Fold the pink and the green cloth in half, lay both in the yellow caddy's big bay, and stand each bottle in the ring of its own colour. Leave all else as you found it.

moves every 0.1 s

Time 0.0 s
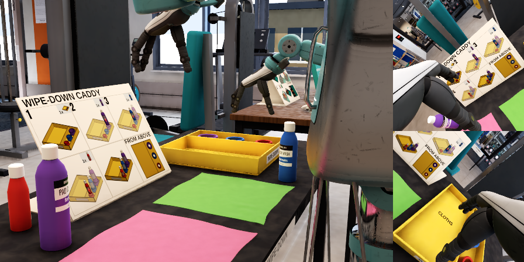C511 R543551582500600500408500538096t515488623i521606624m504606625e632517551 L480513498500600500592500462096t515512623i521394624m504394625e486478418

Lm500501500
R496500496500498500500t500506501i500494501m500494500 L501502498500503500500t500494501i500506501m500506500
R489499489500495500500t500511501i500489501m500488500 L504505495500507500500t500489501i500511501m500512500
R481498481500492500500t500511501i500488501m500488500 L506508492500512500500t500488501i500512501m500512500
R475498476500490500500t500512500i500489500m500488500 L507509490500516500500t500489500i500511500m500512500
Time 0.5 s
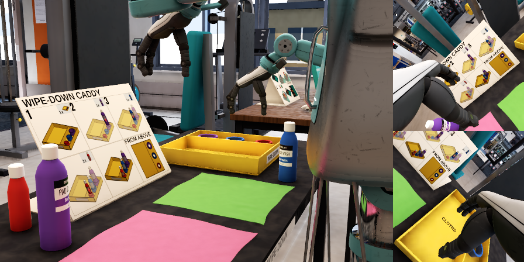C511 R538551578500600500405500532083t515498624i521595626m504596625e629517553 L482515496500600500588500453082t515502624i521405626m504404625e485479414

R473499474500489500500t500504500i500498500m500499500 L508510489500518500500t500496500i500502500m500501500
R473499473500489500500t500511500i500494500m500497500 L508511488500518500500t500490500i500506500m500503500
R473499472500489501500t500501500i500501500m500499500 L508511488500518500500t500499500i500499500m500501500
R472498472499489501500t500507500i500496500m500496500 L508511488500518499500t500492500i500504500m500504500
R472498472499488501500t500498500i500499500 L509512488500518499500t500502500i500501500
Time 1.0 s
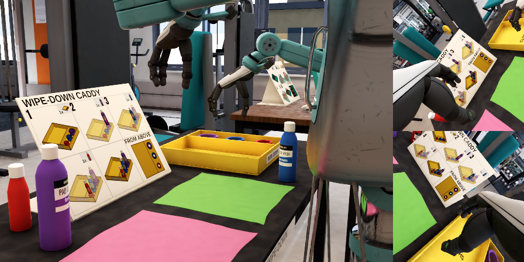C511 R522550562500600500401500510066t515508625i521588626m504590625e617519556 L487521489500600500565500424066t515492625i521412626m504411625e482483402

R472498473500488500500i500499500 L508511489501518500500i500501500
R472499473500489500500 L508511489501518500500e499503477
R472498472500489501500 L508511488500519500500
R472498472499489501500 L508511488500519500500
R472498473499488500500 L509511489500518499500
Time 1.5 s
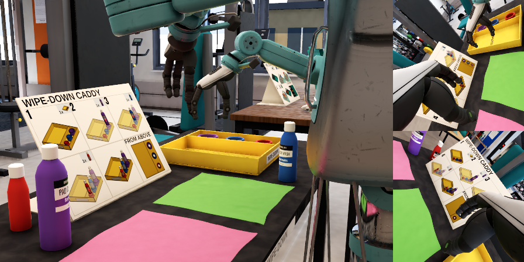C511 R507549547500600500401500489068t515506625i521588626m504589625e601522555 L491527483500600501536501407068t515495625i521412626m504412625e482486390

R472499473500488500500 L509511489500518499500
R473499473500489501500 L508511488500518500500
R473498472500489501500 L508511488500518500500
R472498472500489500500 L508511489500518500500
R472499473500489500500 L508511489500518500500
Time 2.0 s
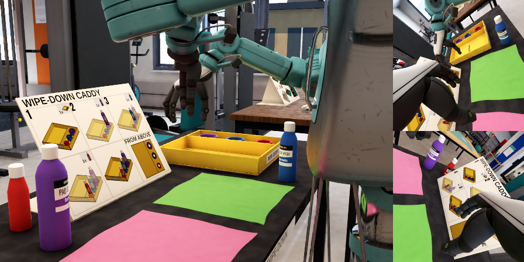C511 R492548533500600500405500468068t515506625i521588626m504589625e583523551 L496533477500600501503501400068t515495625i521412626m504412625e483487382

R472499473499488501500 L508512488500518499500
R473498473499488501500 L508511488500518499500
R473498473500489500500 L508511488500518500500
R472498472500489500500 L509511489500519500500
R472498472500489501500 L508511489500519500500e501501495
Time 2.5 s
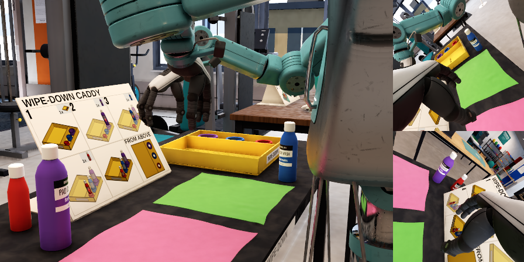C511 R477547518500600499414499449068t515506625i521588626m504589625e566520544 L500539471501600501470501405068t515495625i521412626m504412625e484489377

R472499473500489501500 L508511488500518500500e501500496
R473499473500489501500 L508511488500518500500
R473498473500489501500 L509511489500518500500
R474498475500489500500 L508511490500517500500
R478498479500491500500 L506509491500515500500
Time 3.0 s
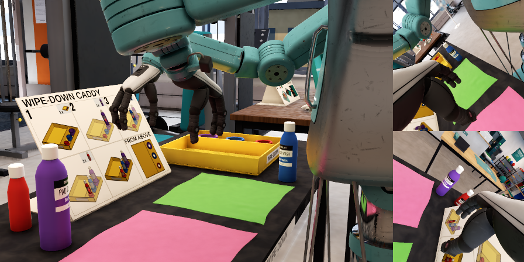C511 R463547504500600499426499432068t515506625i521588626m504589625e550513533 L504545465501600501441502419068t515495625i521412626m504412625e485491376

R484499484500494501500 L505506493500511500500
R491499490500496501500 L503503496500506500500
R496499496 L502501499500503500500
hold
L500500500
hold
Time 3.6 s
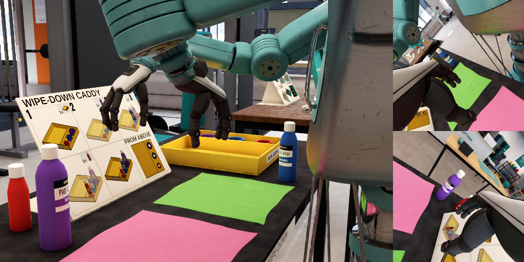C511 R460546500499600499430499429068t515506625i521588626m504589625e544509529 L506546463501600501434502425068t515495625i521412626m504412625e485492376

B499501506
B496502520
B492504537
B488506551
B487507558
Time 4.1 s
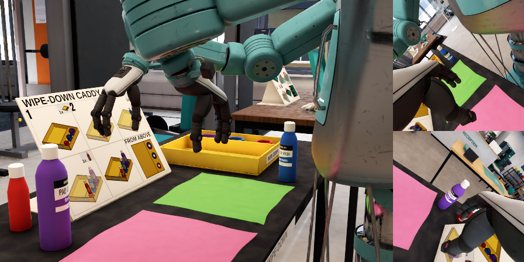C511 R457546488499600499436499424068t515506625i521588626m504589625e538509522 L506546455501600501440502420068t515495625i521412626m504412625e495492363

B487506558
B489505551
B492504538
B496502520
hold
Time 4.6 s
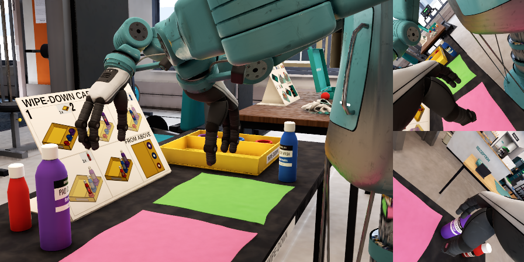C511 R456546457499600499451499413068t515506625i521588626m504589625e530509508 L510546434501600502457502410068t515495625i521412626m504412625e513492344

hold
hold
hold
hold
R499500497 L499500497
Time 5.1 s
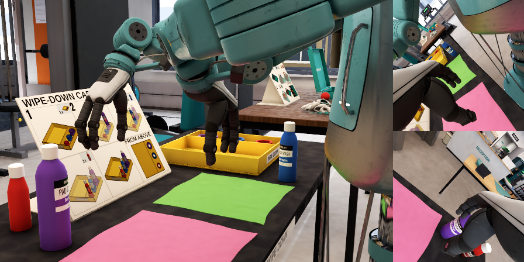C511 R455546458499600499451499413068t515506625i521588626m504589625e530509508 L510546434501600502456502410068t515495625i521412626m504412625e513492345

R498499495 L498499495
hold
L500500498
hold
hold
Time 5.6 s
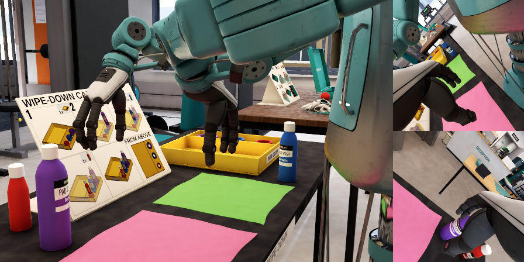C511 R455546457499600499451499413068t515506625i521588626m504589625e529509507 L509546433501600502456502410068t515495625i521412626m504412625e513491343

hold
R500504500e500505499 L500504500e502510500
R500511500e500513499 L500511500e503524500
R500519500e499522499 L500518500e503534500
R499525500e499526500 L499524500e503537501
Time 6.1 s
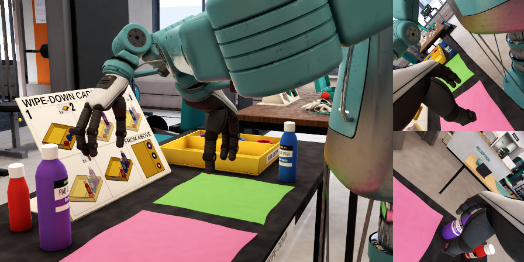C511 R455551457499600499451499413068t515506625i521588626m504589625e529514507 L509551433501600502456502410068t515495625i521412626m504412625e515500344

R499528500e499527500 L499527500e503537501
R500525500e499526501 L500525500e502534501
R500522500e499525501 L500522500e501531501
R500519500e498524502 L500519500e499527500
R500520500e498524502 L500520501e499527500
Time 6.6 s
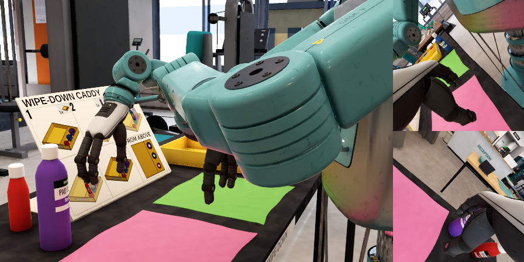C511 R455564457499600499451499413068t515506625i521588626m504589625e529528507 L509563433501600502456502410068t515495625i521412626m504412625e515517344

R500520500500500499500e498524502 L500520500e499527501
R500520500e497524502 L500520500e499528500
R500520500500500500500e498525503 L500521500e499529500
R500520500e498526503 L500520500e499529501
R500517500e497525503 L501517500e498528501
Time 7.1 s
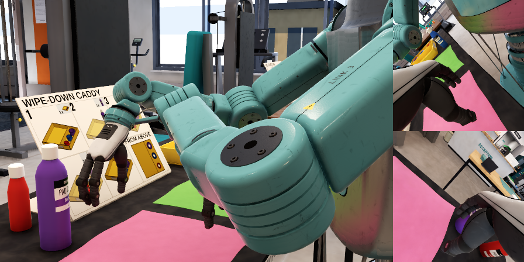C511 R455575457500600499451499413068t515506625i521588626m504589625e528541509 L509574433501600502456502410068t515495625i521412626m504412625e515533344

R500512500e496522504 L501512500e497525501
Le499516501
R500500500
R501498499500500501500 L500500500
hold
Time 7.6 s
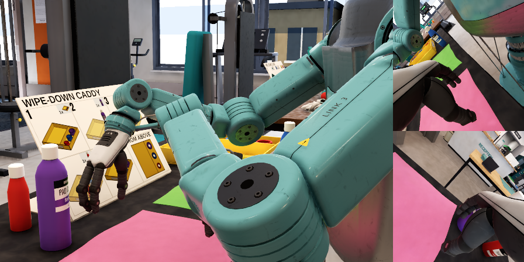C511 R455577457499600499451498413068t515506625i521588626m504589625e526547510 L509577433501600502456502410068t515495625i521412626m504412625e515540344

R500502500
R499503501 L500502500
R500513501 L501512500
R500525501500500499500 L502524500499499500500
R500529501 L503529500
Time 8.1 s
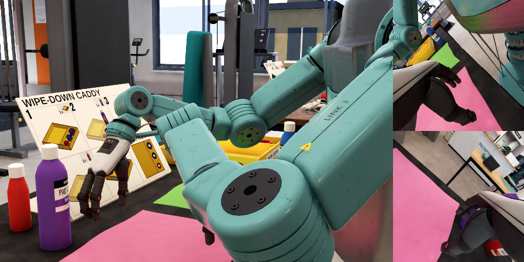C511 R455582457499600499451499413068t515506625i521588626m504589625e528548509 L510582433501600501457501410068t515495625i521412626m504412625e516542344

R500526501 L503526499
R500520501 L502519499
R500514500 L500514499500500501500
R500511500 L500511500
R500511500 L500510500
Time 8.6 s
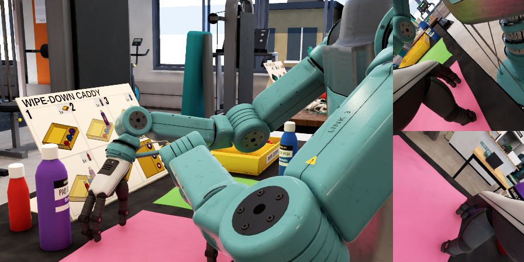C511 R455592457500600499451499413068t515506625i521588626m504589625e529551508 L510592433500600501457501410068t515495625i521412626m504412625e519545344

R500507500 L500507500
hold
Lt500499500
Lm500499500
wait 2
L500503500i500499499
Rt500501500
Rm500501500
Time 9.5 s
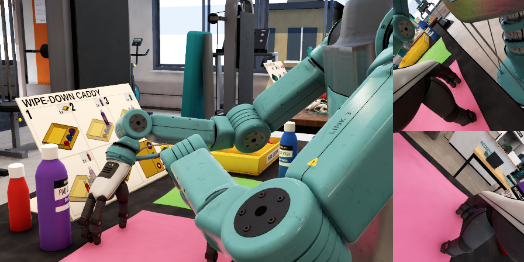C511 R455593457499600499451499413068t515505624i521588626m504588625e529551508 L510593433500600501457501410068t515496624i521412625m504412625e519545345

Lt500498500i500499500
hold
Rt500503500i500499500m500498500 Lt500496500i500504501m500502501
Rt500505500i500496500m500495500 Lt500494500i500507500m500505500
Li500506500
Rt500506500i500496500m500495500 Lt500494500i500505500m500505500
Ri500496500m500495500 Lt500499500i500506500m500505500
Rt500501500i500496500m500495500 Lm500505500
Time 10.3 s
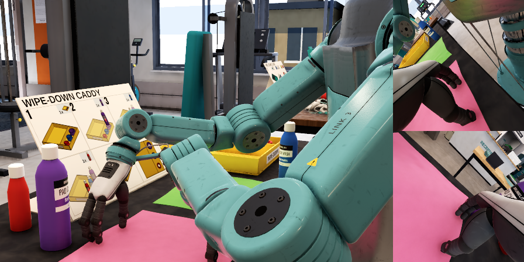C511 R455593457499600499451499413064t515505624i521583626m504585625e529551508 L510593433500600501457501410063t515494624i521417625m504416625e519545345

Ri500495500m500495500 Lm500505500
Ri500495500m500495500 Li500505500m500505500
Ri500495500m500495500 L499503498i500505500m500505500
Ri500495500m500495500 Lm500505500
Ri500494500m500495500 Li500505500m500505500
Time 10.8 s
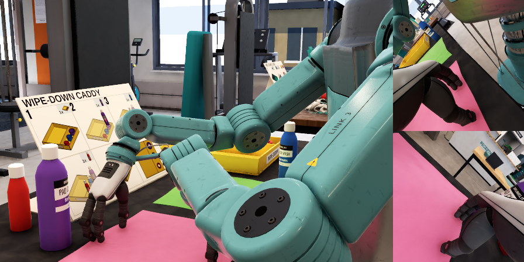C511 R455593457499600499451499413060t515504624i521577626m504581625e529551508 L511593433500600501457501410059t515495624i521421625m504421625e519546345

Ri500494500m500495500 Lm500505500
Ri500493500m500495500 Li500505500m500505500
Ri500493499m500495500 Li500505500m500505500
Ri500497499m500495500 Li500505500m500505500
R501504501500500499500m500495500 Li500505500m500506500
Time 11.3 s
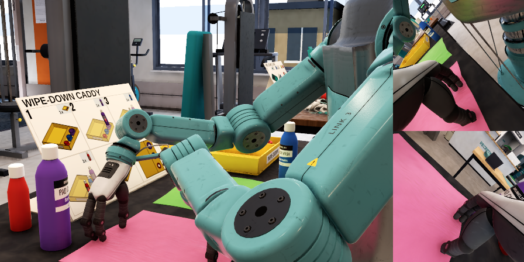C511 R455593457499600499451498413054t515504624i521571625m504576626e529551508 L511593433500600502457502410056t515495624i521424626m504424626e519546345

Rm500494500 Li500506500
Rt500506500i500498500m500498499 Li500506499m500501499
Rt501513500i500493499m500496499 Li500507499
Rt501521499i500489498m500494498 Li500506500
Rt501523498i500489497m500493498 Lt500492500i500504499m500503499
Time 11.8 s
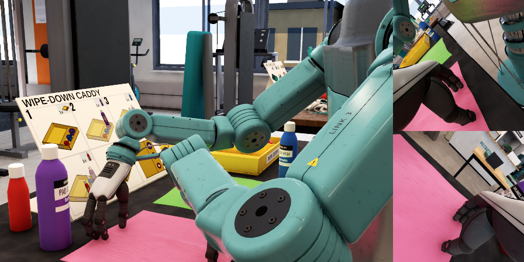C511 R455593457500600499451499413046t515508624i521565624m504573625e529551508 L511593433500600502457502410052t515495624i521429626m504426625e519546345

Rt501522498i500491498m500493499 Lt501484500i500508498m500505499
Rt501520497i500493498m500493499 Lt501478499i500513497m500508499
Rt501517497i499494499m500494499 Lt501479498i500513497
Rt501515497i499494499m500494499 Lt501480497i500509498m500506499
Rt501511498i500494500m500494500 Lt501483497i500508499m500507500
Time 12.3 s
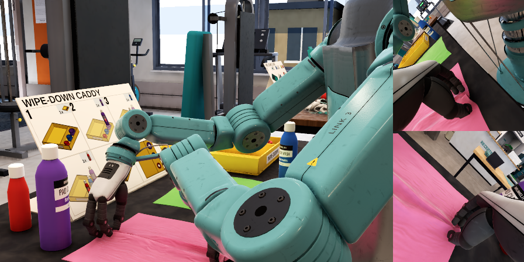C511 R455594457500600499451499413012t516531622i520553622m504563623e529551508 L510593432500600500457500410024t515478624i521442623m504434624e519545344

R500502501t501507499i500494500m500495500 Lt501487497i499507499m500507499
Rt500506499i500495499m500495500 Lt501489498i499507499m500506500
Rt500507499i500494499m500495500 Lt501491498i500507498m500506499
Rt500508498i500493498m500495499 Li500506499m500505500
Rt501509497i499491498m500495499 Lt501492499i500506499m500505500
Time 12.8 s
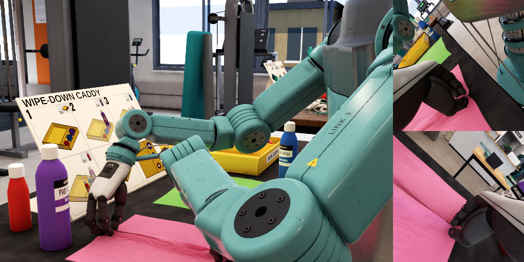C511 R455593457499600498451498413003t516534622i521549623m504555623e529551508 L510593433500600501457501410004t516466622i521449622m504444623e519546345

Rt501510497i499491497m501495499 Lt501492498i499507498m500505499
Rt501511497i499491497 Lt501490498i499508498m500505499
Rt501513497i499490497m500497500 Li499509498m500505499
Rm500497500 Lt501489497i500509497
Rt501515496i499489496m500496499 Lt501487496i500510497m500505499
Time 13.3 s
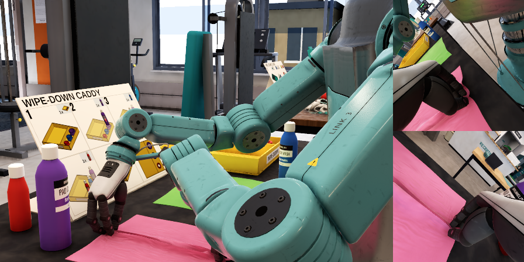C511 R455593457499600498451498413002t516532623i520547624m504551623e529551508 L511593433500600501457501410002t515466623i520451624m504449623e519545345

Rt501516495i499489495m500495499 Li500511496m500505499
Rt501517495i499489495 Lt501486496
Ri499488495 Lt501485496i498511496m501505499
Lm501505498
R501502502t502518494m501496498 L499500499t502484495i498511495m501506498
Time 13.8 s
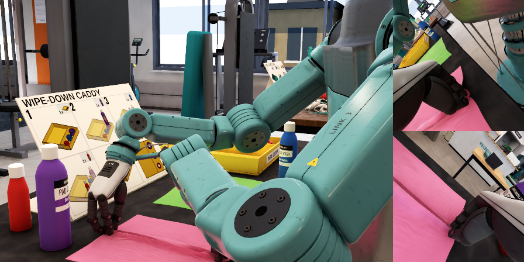C511 R455593457499600498451498413001t514531624i518546624m504549624e529551508 L511593433500600501457501410000t514467624i519452625m505451624e519545345

R501491501t503519494m501495498 L499489499t502482495i500512495m500506498
R500477501 L499475500
R499463500 L500463501i500513494
R500458500 L501459500t503482494m500505498
R500457500 L500458500t503482494
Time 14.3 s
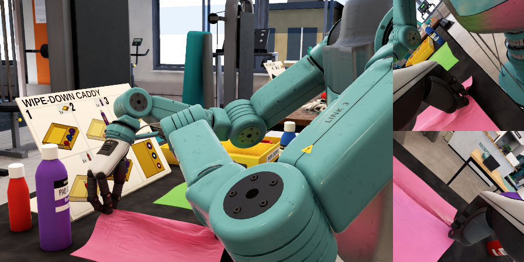C511 R455579457500600499451499413001t514531624i517546624m505548624e527548510 L510579433500600501457501410000t516467624i524453625m504452625e515541344

R500458500 L500458500t501481494i495511495m501507497
R499458500 L500458501
R499457500e487478505 L500457501t500480493
R500457499e487475508 L500458501
R500458500 L501458500m500507496
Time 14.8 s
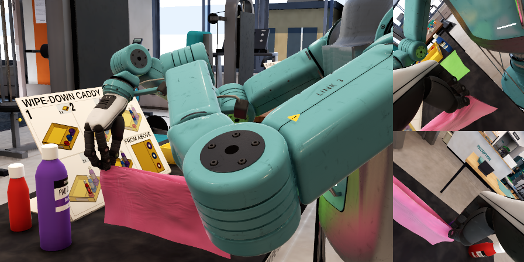C511 R455557457500600499451499413001t514531624i517546624m505548624e521537512 L510556433500600501457501410000t517467625i525454624m505452626e509531346

R499459500 L500458500
R499458500e488473503 L500458500
R500458500e488470506 L500459501
R500460500e490469507 L500461501
R500468500e492472505 L500467500
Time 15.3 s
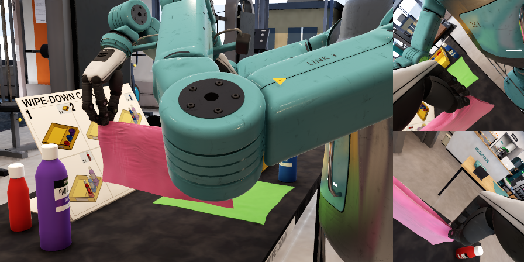C511 R455535457500600499451499413001t514531624i517546624m505548624e514523514 L510534433500600501457501410000t517467625i525454624m503452626e502520350

R499476500e495480502 L500476500
R500487500e498490500 L500488500
L500496500
hold
hold
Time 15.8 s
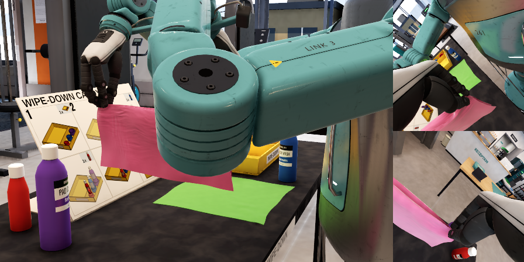C511 R455528457500600499451499413001t514531624i517546624m505548624e513517515 L511528433500600501457501410000t517467625i525454624m503452626e501516352

hold
hold
hold
B499497500
B498491502
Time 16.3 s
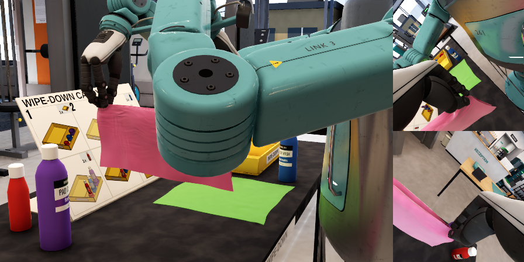C511 R455528457500600499451499413001t514531624i517546624m505548624e513517515 L511528433500600501457501410000t517467625i525454624m503452626e501516352

B496482504
B493474505
B491466507
B490459509
B488453510
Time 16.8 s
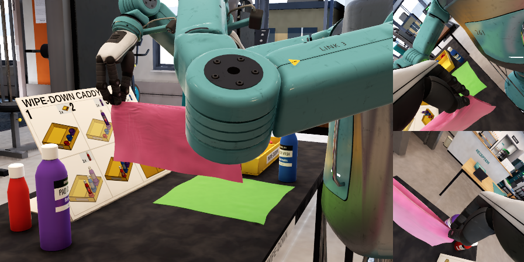C511 R460528469500600499453499412001t514531624i517546624m505548624e517517528 L517528446500600501459501409000t517467625i525454624m503452626e509516365

B487447511
B486442512
B484439513
B484436513
B484434513
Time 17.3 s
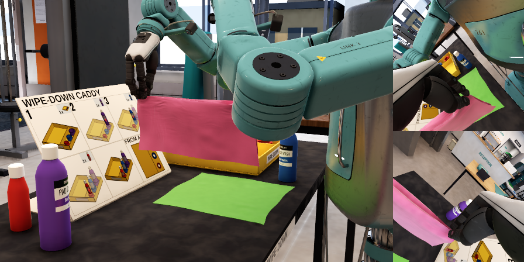C511 R470528494500600499457499410001t514531624i517546624m505548624e525517556 L528528474500600501464501407000t517467625i525454624m503452626e524516392

B483433514
B483434514
B484435514
B485437513
B485440512
